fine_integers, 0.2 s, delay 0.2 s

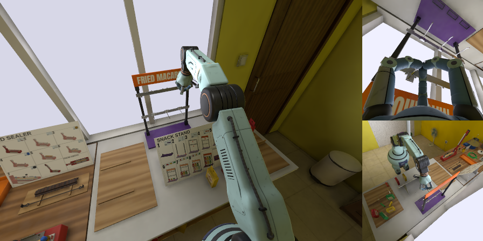R 742 -89 1171, 36 0 -93, 0 100 -1, 1, tips 0 -10 132, 7 5 132, -7 4 132. Base. Camera 48 180 1578, 70 -26 -66, -35 -94 0
74180,-8899,117051,-60,27752,-75,129,0,-964,13197,656,490,13205,-679,442,13224,0,0,0

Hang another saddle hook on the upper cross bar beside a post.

73788,-8994,117299,-328,28366,-5,0,0,-494,12875,644,161,13162,-560,27,12926,-9,3,0
